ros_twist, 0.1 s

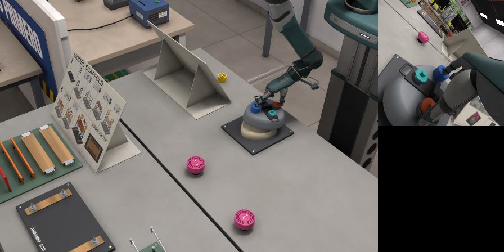R 357 -93 127, 21 -15 -97, 94 -23 24, 71, tips 15 -15 122, 15 97 125, 6 45 63. Base. Camera 1435 915 1269, -43 -62 -66, -82 57 0

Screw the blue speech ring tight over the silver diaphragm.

twist: {linear: {x: 0.035, y: 0.021, z: 0.007}, angular: {x: -0.24, y: 0.16, z: 0.27}}
gripper: {position: 0.055}
thumb: {thumb_x: 0.000, thumb_y: 0.000, thumb_z: 0.000}
index: {index_x: 0.000, index_y: 0.000, index_z: 0.000}
middle: {middle_x: 0.000, middle_y: 0.000, middle_z: 0.000}
cmd_vel: {linear: {x: 0.000, y: 0.000}, angular: {z: 0.00}}
